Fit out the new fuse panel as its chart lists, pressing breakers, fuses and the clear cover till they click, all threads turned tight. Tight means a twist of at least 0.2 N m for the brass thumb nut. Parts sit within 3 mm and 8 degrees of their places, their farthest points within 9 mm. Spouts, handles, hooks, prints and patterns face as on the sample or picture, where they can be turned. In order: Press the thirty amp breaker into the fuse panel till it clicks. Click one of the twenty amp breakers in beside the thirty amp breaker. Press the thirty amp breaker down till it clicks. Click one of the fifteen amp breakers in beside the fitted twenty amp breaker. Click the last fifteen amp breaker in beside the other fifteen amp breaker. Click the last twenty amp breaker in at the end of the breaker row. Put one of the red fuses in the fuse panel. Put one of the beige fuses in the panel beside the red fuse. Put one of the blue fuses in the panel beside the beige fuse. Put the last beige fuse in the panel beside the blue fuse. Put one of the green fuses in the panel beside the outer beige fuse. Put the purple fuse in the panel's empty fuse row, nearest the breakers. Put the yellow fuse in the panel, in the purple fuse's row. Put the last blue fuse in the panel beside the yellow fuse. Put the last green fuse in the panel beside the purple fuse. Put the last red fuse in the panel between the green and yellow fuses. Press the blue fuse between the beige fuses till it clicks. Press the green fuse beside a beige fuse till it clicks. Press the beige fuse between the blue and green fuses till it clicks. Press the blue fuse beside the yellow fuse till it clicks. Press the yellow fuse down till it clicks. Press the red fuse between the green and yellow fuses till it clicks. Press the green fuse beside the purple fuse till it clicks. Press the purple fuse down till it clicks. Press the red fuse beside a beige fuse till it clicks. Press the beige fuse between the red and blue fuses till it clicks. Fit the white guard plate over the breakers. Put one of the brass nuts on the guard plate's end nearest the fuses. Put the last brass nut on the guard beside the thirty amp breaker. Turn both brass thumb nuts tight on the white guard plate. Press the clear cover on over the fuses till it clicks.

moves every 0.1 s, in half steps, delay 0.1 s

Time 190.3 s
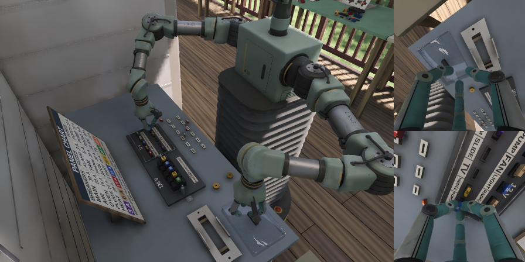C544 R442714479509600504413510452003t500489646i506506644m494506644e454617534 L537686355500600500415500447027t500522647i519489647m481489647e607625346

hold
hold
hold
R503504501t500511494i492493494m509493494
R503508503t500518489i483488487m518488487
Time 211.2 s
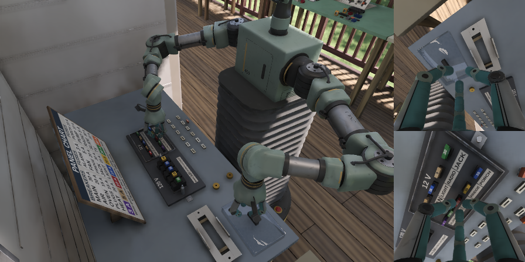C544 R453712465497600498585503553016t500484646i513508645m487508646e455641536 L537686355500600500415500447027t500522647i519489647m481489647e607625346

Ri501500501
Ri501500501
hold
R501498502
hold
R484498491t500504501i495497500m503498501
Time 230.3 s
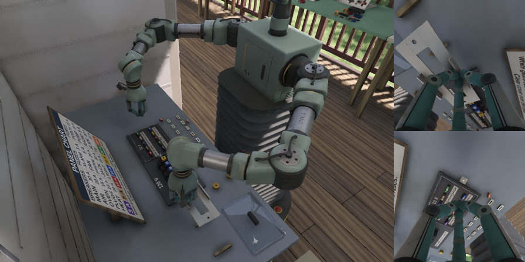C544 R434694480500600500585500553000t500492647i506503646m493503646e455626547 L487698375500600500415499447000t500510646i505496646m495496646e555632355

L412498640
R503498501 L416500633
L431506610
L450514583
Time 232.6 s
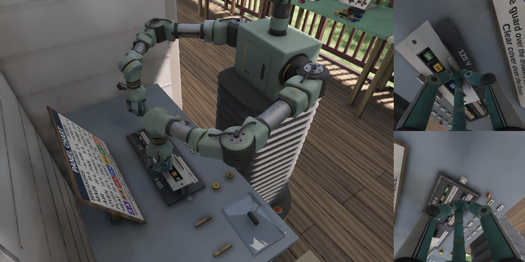C544 R434694480500600500585500553000t500492647i506503646m493503646e455626547 L466702408496600497415494447000t500510646i505496646m495496646e530637375

L508508503498500505500
L508504503499500503500
L505502502
hold
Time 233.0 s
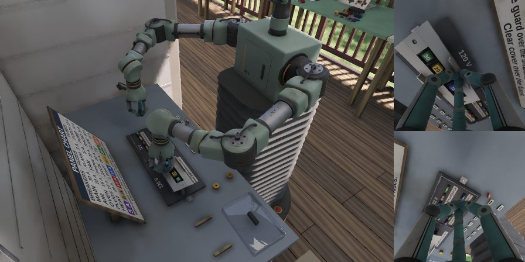C544 R434694480500600500585500553000t500492647i506503646m493503646e455626547 L466704408494600496415492447000t500510646i505496646m495496646e530638374

hold
hold
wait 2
L503500501499500503500
L502500499
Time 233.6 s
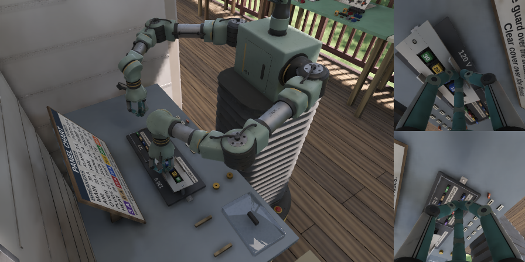C544 R434694480500600500585500553000t500492647i506503646m493503646e455626547 L466704408494600496415492447000t500510646i505496646m495496646e530638375

L501502497500500500500
L499504496505500492500
L497510497511500483500
L497516497512500481500
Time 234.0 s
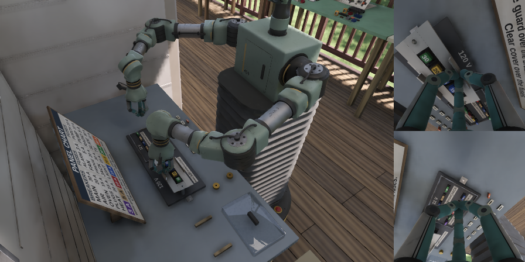C544 R434694480500600500585500553000t500492647i506503646m493503646e455626547 L466706408497600497415496447000t500510646i505496646m495496646e529638376

L497516499513500482500
L501512497
L502504499504500494500
hold
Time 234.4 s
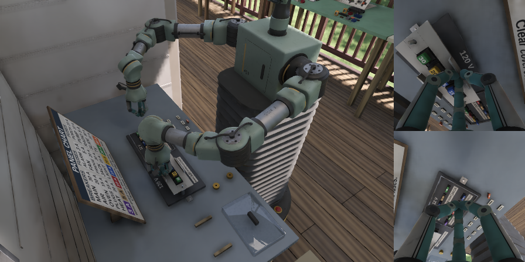C544 R434694480500600500585500553000t500492647i506503646m493503646e455626547 L465708408504600502415505447000t500510646i505496646m495496646e527639378

hold
hold
hold
Lt500489494i487508491m513508491
Lt500501500i499500500m501500500
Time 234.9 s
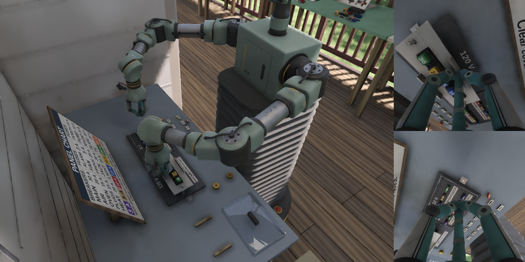C544 R434694480500600500585500553000t500492647i506503646m493503646e455626547 L465708408505600503415506447000t500510646i505496646m495496646e527639379

Lt500502500i501499500m499499500
Lt500503500i502499500m498499500
Lt500503499i503499499m497499499
Lt500507500i508496500m492496500
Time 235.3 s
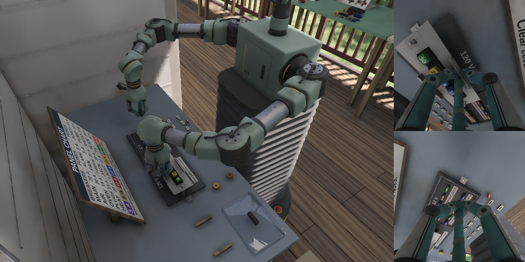C544 R434694480500600500585500553000t500492647i506503646m493503646e455626547 L465708408505600503415506447006t500514646i508494646m492494646e527639379

Lt500513500i514493500m485493500
Lt500510501
hold
Lt500502500
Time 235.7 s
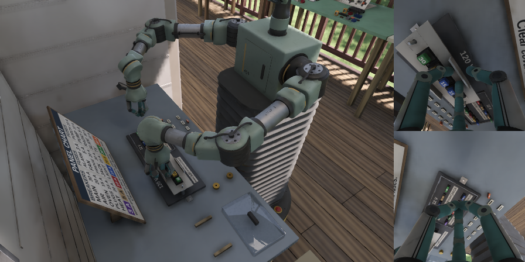C544 R434694480500600500585500553000t500492647i506503646m493503646e455626547 L465708408505600503415506447031t500525647i520488646m480488646e527639379

hold
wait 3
L504492500
L504488500
L504480500i501500500
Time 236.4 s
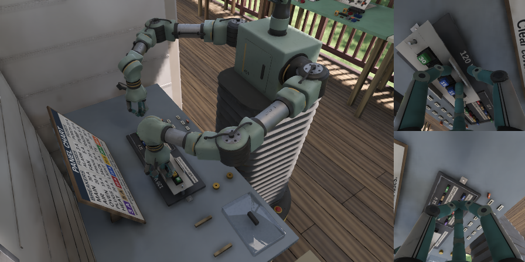C544 R434694480500600500585500553000t500492647i506503646m493503646e455626547 L465708408505600503415506447035t500526646i522487646m478487646e527639379

L502472499
L517466500499502503500
L544462503497504508500
L585468508495508510500
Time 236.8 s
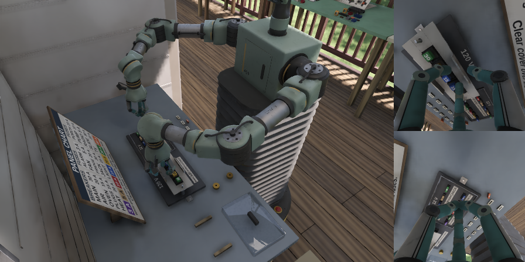C544 R434694480500600500585500553000t500492647i506503646m493503646e455626547 L466704408504600502415505447036t500526646i523487646m478487646e527637378

L625478513497514508500
L652488513498516505500
L668494515499518503500
L673498516500518500500
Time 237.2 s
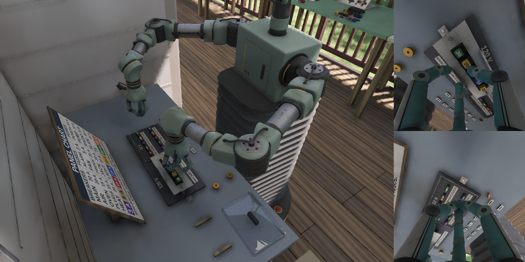C544 R434694480500600500585500553000t500492647i506503646m493503646e455626547 L485701409499600500411499453036t500526646i523487646m478487646e538636367

L675498517501520497500
L675502517501520497500
L675504517501520497500
L658522515501518497500
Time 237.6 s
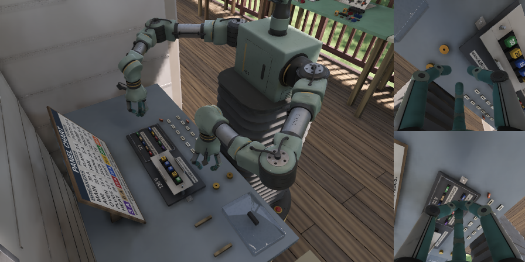C544 R434694480500600500585500553000t500492647i506503646m493503646e455626547 L516701412499600500407499464036t500526646i523487646m478487646e557637355

L626550512500514500500
L587574510
L548584507500506500500
L521570505
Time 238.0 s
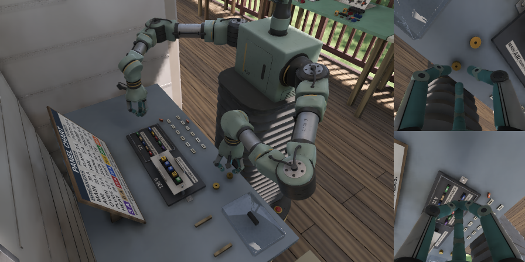C544 R435694480500600500585500553000t500492647i506503646m493503646e455626547 L532709413499600500405499470036t500526646i523487646m478487646e565641353

L507544502
hold
L503504501500500500500
hold
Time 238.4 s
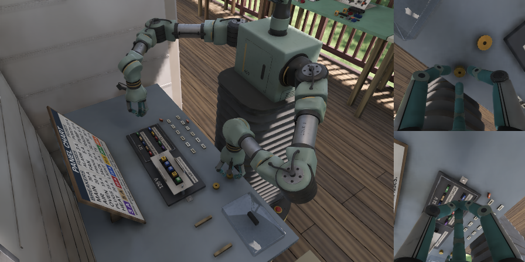C544 R434694480500600500585500553000t500492647i506503646m493503646e455626547 L533717414499600500404499471036t500526646i523487646m478487646e567647353

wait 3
L501498502
hold
hold
L500506504
L500514506
L500520506
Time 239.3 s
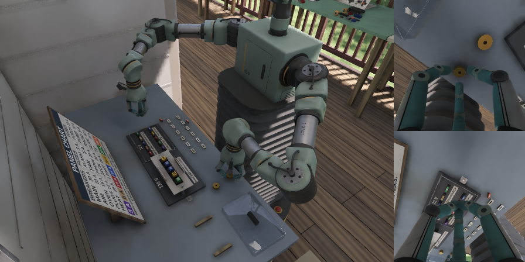C544 R434694480500600500585500553000t500492647i506503646m493503646e455626547 L533717414500600500404500471036t500526646i523487646m478487646e567648353

L501520504
L501514502
hold
hold
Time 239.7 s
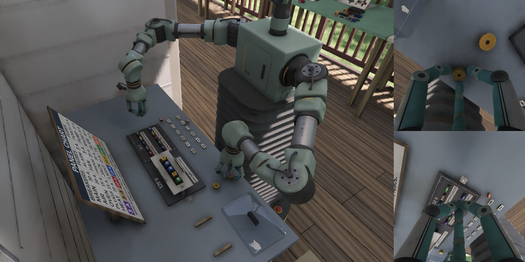C544 R434694480500600500585500553000t500492647i506503646m493503646e455626547 L533720414500600500404500471036t500526646i523487646m478487646e567650354

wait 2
Rt500503498i497498498m503498498 Lt500495500i497502500m504502500
Rt500498499i502500499m499500499
Rt500493500i507503500m494503500 L503500501i497502500
Rt500492500i509504500m493504500 Lt500495500i496502500m504502500
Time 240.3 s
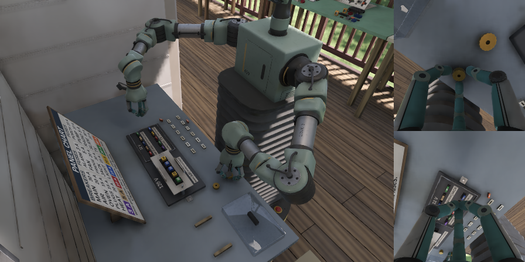C544 R434694480500600500585500553000t500491647i506503646m492503646e455626547 L533721415500600500404500471030t500522646i521488646m480488646e567650354

Rt500494500i507504501 Li496502500m503502500
Rt500498500m497502501 Lt500495500i496502500m504502500
Lt500499500i500501500m500501500
Ri500501500m500501500 Lt500496498i496503498m505503498
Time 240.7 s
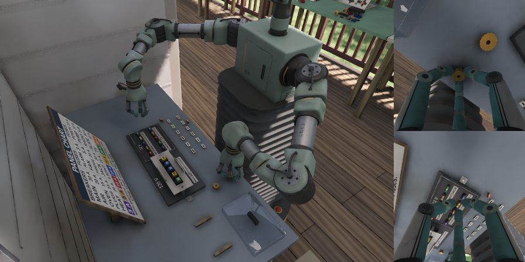C544 R434694480500600500585500553016t500484647i514507647m486506647e455626547 L533721415500600500404500471024t500518647i518489647m483490647e567650354

Ri499500500m501501500 L502498499t500493496i491506495m509506495
Rt500501500 Lt500491496i489507494m511507494
Lm510506495
Ri499500500m501500500
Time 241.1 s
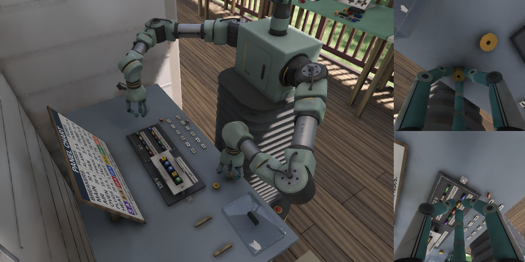C544 R434694480500600500585500553015t500484647i514508647m486507647e455626547 L533721414500600500404500471022t500518646i518490646m484490646e567650354

Lt500495498i493504497m506503497
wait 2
Lm506504497
L501482502
L501452502
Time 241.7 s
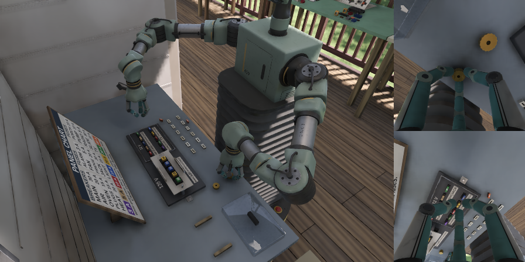C544 R434694480500600500585500553014t500485647i513508647m487507647e455626547 L533721414500600500404500471022t500518646i518489646m484490646e567650354

L497422503500498500500
L489398504500496500500
L463400510500488500500
L422416521500476500500t500493497i492506496m508504496
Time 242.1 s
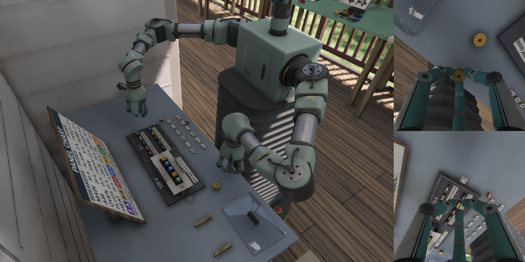C544 R434694480500600500585500553014t500485647i513508647m487507647e455626547 L532709415500600500405500470022t500518646i518489646m484490646e565645353

L384444531500464500500t500492497i490506496m509505496
L356468538500454500500t500492496i490506495m510505495
L340484541500450500500m509506496
L337492543500448500500
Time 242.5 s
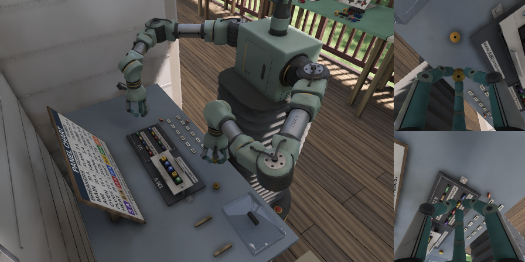C544 R434694480500600500585500553014t500485647i513508647m487507647e455626547 L513701419500600500413500452022t500518646i518490646m484490646e552640358

L337494543500448500500
L337496543501448502500
L337498543501448502500
L338498540499448503500
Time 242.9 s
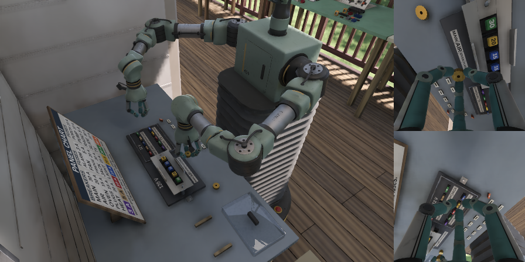C544 R434694480500600500585500553014t500485647i513508647m487507647e455626547 L486700426501600500430501428022t500518646i517490646m484490646e534641371

L355504536499454503500
L387512528499464503500
L425514518499476503500
L462510508
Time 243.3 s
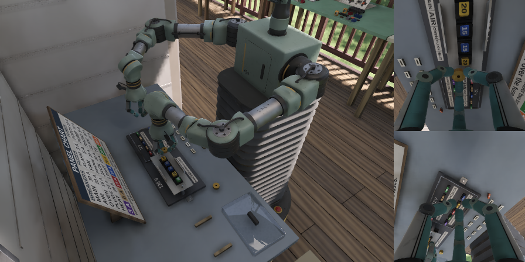C544 R434694480500600500585500553014t500485647i513508647m487507647e455626547 L464701432501600500449501414022t500518646i517490646m484490646e521641387

hold
L497500499501498502500
hold
hold
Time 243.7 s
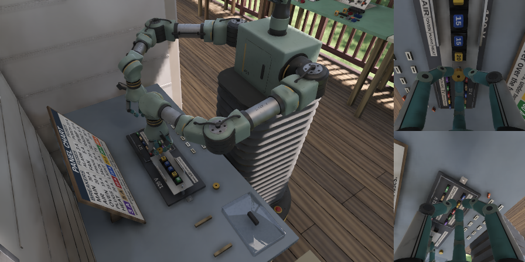C544 R434694480500600500585500553014t500485647i513508647m487507647e455626547 L460703433500600500453500412022t500518646i517490646m484490646e518642392

hold
hold
hold
R504496499
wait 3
R504498499 L504498499
L506500498
L506504498
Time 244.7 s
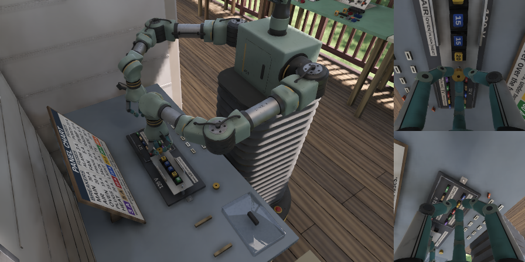C544 R434694480500600500585500553014t500485647i513508647m487507647e455626547 L460703433500600500453500412022t500518646i517490646m484490646e518642392

L504508499
L504510499
L502512499
L503512501
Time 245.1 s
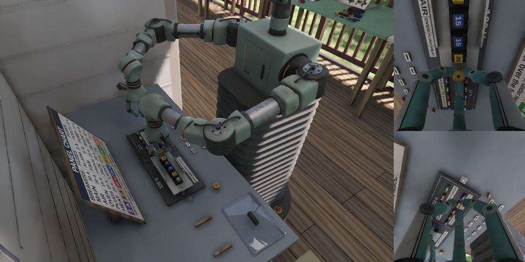C544 R434694480500600500585500553014t500485647i513508647m487507647e455626547 L461705432500600500453500412022t500518646i517490646m484490646e518643392

L503508501
hold
hold
hold
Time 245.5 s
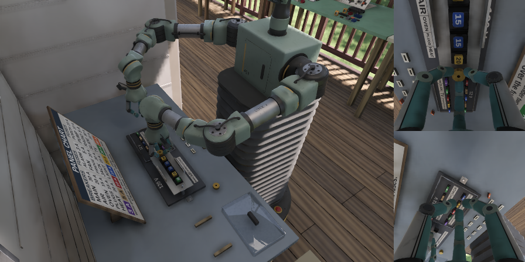C544 R434694480500600500585500553014t500485647i513508647m487507647e455626547 L461706432500600500453500412022t500518646i517490646m484490646e519644392

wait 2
L504496499
L506496498
hold
Lt500494497i492505496m508504496
Lt500493497i491506495m510505495
Lt500492497i490506495
hold
Lt500494498i493504497m508504497
Lt500498499i498501499m503501499
Lt500501500i501500500m499500500
Lt500502500i502499500m498499500
Lt500503500i503499500m497499500
Lt500504500i504498500m497498500
Li502499500
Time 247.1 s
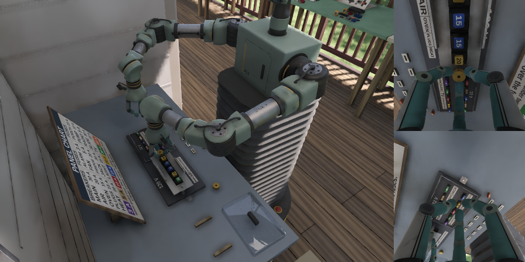C544 R434694480500600500585500553014t500485647i513508647m487507647e455626547 L461706432500600500453500412027t500520646i519489646m481489647e519644392

Lt500503500
Lt500503500i501500500m499499500
Lm499499500
Li501499501
hold
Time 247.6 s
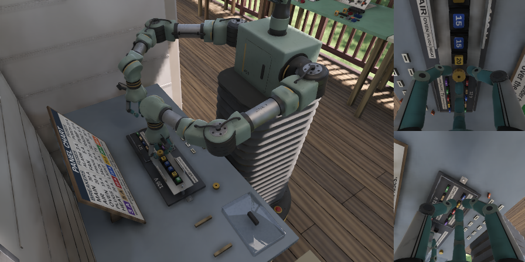C544 R434694480500600500585500553014t500485647i513508647m487507647e455626547 L461706432500600500453500412035t500526646i522487647m478487647e519644392

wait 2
L504492499
L513474495500504500500
L527454487500510500500
L559452469500522500500
L594462449500534500500
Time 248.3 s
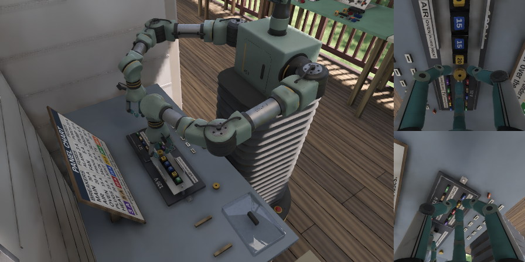C544 R434694480500600500585500553014t500485647i513508647m487507647e455626547 L462703432500600500451500413035t500526646i522487647m478487647e519642390

L621476435500544500500e577490400
L635488427500550500500
L641494425500554500500
L643498426499554498500
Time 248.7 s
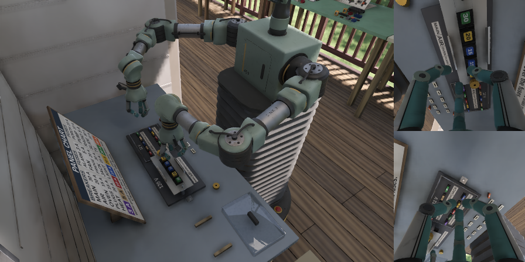C544 R434694480500600500585500553014t500485647i513508647m487507647e455626547 L478698423499600500434499425035t500526646i522487647m478487647e530639375

L643498426499554498500
L641500427499554498500
L636512431499552498500
L624526438501548497500
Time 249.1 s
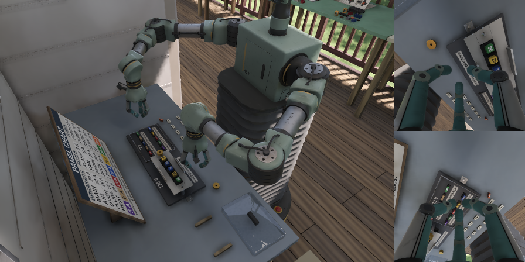C544 R434694480500600500585500553014t500485647i513508647m487507647e455626547 L500699411499600499414499448035t500526646i522487647m478487647e549637359

L596554453501536497500
L561576470502524499500
L533586485500512500500
L515578494
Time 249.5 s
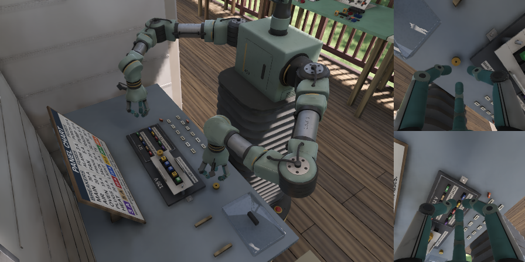C544 R435694480500600500585500553014t500485647i513508647m487507647e455626547 L517706402500600500405500469035t500526646i522487647m478487647e566639352

L506554498
hold
hold
hold
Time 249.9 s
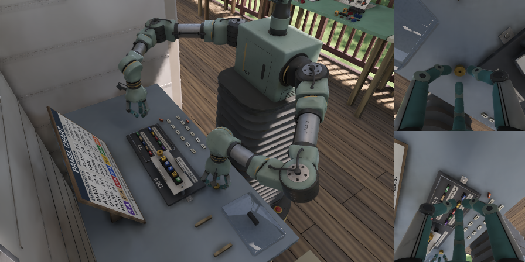C544 R434694480500600500585500553014t500485647i513508647m487507647e455626547 L519716401500600500404500471035t500526646i522487647m478487647e568644352

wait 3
L501498502
L499498503
hold
hold
